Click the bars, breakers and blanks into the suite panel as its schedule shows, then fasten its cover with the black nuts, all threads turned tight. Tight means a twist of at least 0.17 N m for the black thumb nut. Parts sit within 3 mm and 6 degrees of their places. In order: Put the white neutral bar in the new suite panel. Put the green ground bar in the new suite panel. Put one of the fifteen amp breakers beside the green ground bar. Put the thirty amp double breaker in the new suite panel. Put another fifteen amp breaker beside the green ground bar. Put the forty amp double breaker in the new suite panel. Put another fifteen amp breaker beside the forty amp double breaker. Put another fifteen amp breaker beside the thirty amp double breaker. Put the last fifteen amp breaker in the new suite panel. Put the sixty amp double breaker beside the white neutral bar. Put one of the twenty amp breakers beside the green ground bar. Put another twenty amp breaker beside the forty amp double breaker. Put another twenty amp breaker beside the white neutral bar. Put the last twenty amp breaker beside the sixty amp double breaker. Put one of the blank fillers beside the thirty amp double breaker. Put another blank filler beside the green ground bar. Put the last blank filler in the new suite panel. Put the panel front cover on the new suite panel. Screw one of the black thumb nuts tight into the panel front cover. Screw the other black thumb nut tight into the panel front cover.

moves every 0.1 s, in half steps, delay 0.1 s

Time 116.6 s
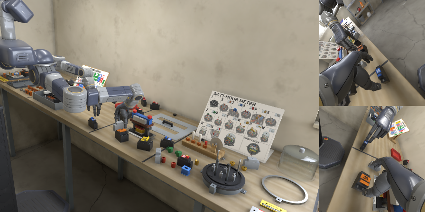C520 R454637552500600500443500582080t515499624i524594626m507594626r490540566l479539560e413584484 L406637584500600500433500574080t515501624i524406626m506406626r490460566l478461560e330583653

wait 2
R500504500498498500500t500507501i500496500m500496500 L498504500t500495500i500504500m500505500
R502514500 L498514500
R502528500500498500500t500506500m500496499e508512510 L498528500502502500500t500495500i500504500m500505500
R502540500500498500500t500503500i500497500m500495500e506514510 L499540498t500495500i500504500m500505500
R500542500t500503500i500496500m500495500 L499542498t500495500i500504500m500505500
R498536500t500504500m500495500 L498538500t500495500i500504500m500505500
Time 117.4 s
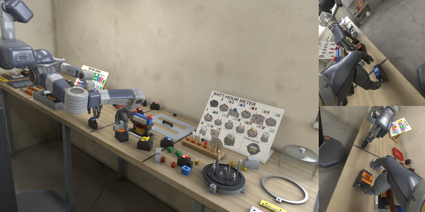C520 R455643552500600500442500581068t515506624i524590626m507589625r490540566l479539560e414586485 L406643584499600500434499575069t515495624i524410626m506412626r490460566l478461560e330586652

R496524499i500496500m500495500 L498526501t500495500i500504500m500505500
R496512499t500503500i500496500m500495500 L496512501t500495500i500504500m500505500
R496504499t500504500i500496500m500495500 Lt500495500i500504500m500505500
Rt500504500i500496500m500495500 L498500500t500496500i500504500m500505500
Rt500504500i500495500m500495500 Lt500496500i500505500m500506500
